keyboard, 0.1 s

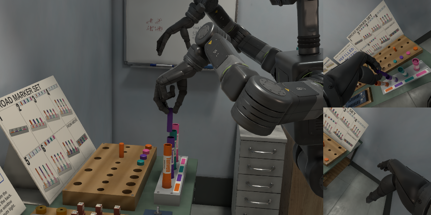R 57 189 1593, 0 100 0, -100 0 8, 96, tips 15 -12 123, 21 106 124, 4 106 125, -13 107 122, -28 104 102. L 32 288 1134, -1 100 0, 99 1 -14, 7, tips 15 -34 124, 23 -57 125, 6 -56 125, -10 -42 56, -22 -41 51. Base. Camera 481, 1 24 97, 100 -3 0

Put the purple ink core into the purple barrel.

L> d1 f3 s1 x7 thumb 0 1 1 index 1 -1 1 middle 0 -1 1 ring 0 0 1
